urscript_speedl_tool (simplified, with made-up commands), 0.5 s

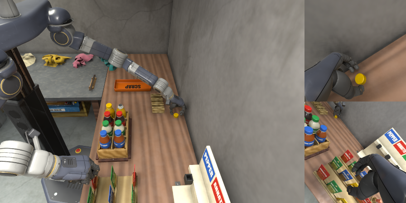R -208 590 285, 0 100 -1, 91 0 42, 37, tips 15 21 125, 23 73 125, 6 73 126, -10 40 66, -21 39 60. L 184 803 812, 0 100 0, -99 0 -12, 43, tips 15 -18 125, 24 -76 126, 6 -76 125, -10 -40 66, -22 -39 60. Base. Camera 834, 2 66 75, 100 -4 0

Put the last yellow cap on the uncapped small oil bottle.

right: speedl(in_tool([0.000, 0.000, 0.000, 0.00, 0.00, 0.00]), a=5)
right: rq_move(155)
right: set_thumb([0.000, 0.000, 0.000])
right: set_index([0.000, 0.000, 0.000])
right: set_middle([0.000, 0.000, 0.000])
right: set_ring([0.000, 0.000, 0.000])
right: set_little([0.000, 0.000, 0.000])
left: speedl(in_tool([-0.001, 0.000, 0.031, 0.00, 0.00, 0.00]), a=5)
left: rq_move(223)
left: set_thumb([0.000, -0.017, 0.000])
left: set_index([0.000, 0.020, 0.000])
left: set_middle([0.000, 0.017, 0.000])
left: set_ring([0.000, 0.000, 0.000])
left: set_little([0.000, 0.000, 0.000])
set_base([0.000, 0.000, 0.000])
